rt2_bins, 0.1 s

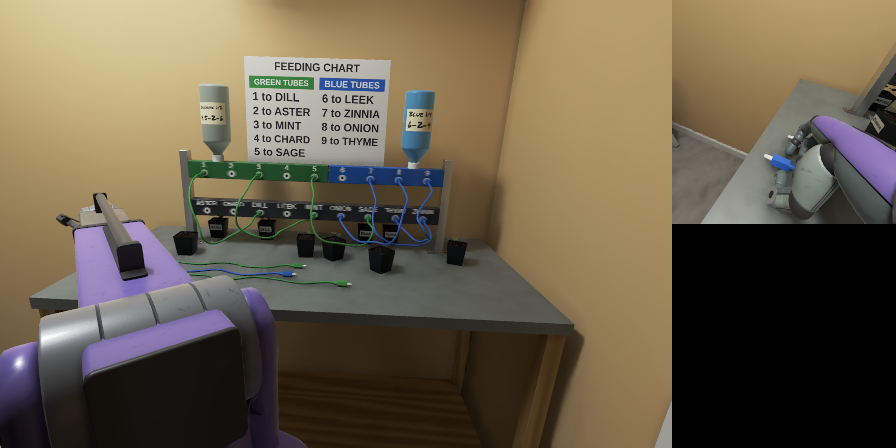R 427 702 -1, -16 41 -90, 93 38 0, 9, tips 17 28 104, 18 68 105, 6 36 87, -9 31 78, -18 32 70. Base. Camera -114 -226 402, 88 39 -28, 42 -91 3

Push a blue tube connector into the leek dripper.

0 128 128 127 128 128 128 232 128 128 128 128 128 128 128 128 128 128 128 128 128 128 128 128 128 128
